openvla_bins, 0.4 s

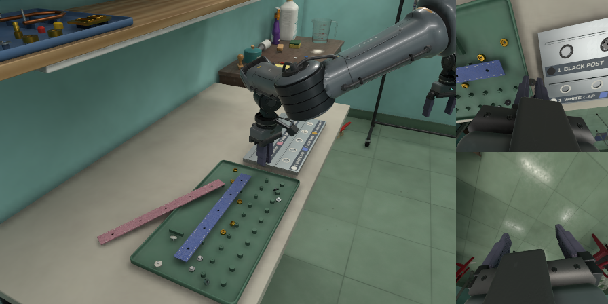R 844 -161 1370, 1 85 52, 97 -12 19, 94. L 114 24 1069, 1 85 52, 74 -35 57, 15. Base. Camera 627, -1 -85 -52

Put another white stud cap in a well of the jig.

128 128 128 128 128 128 255 177 96 179 127 100 112 23 128 128 128
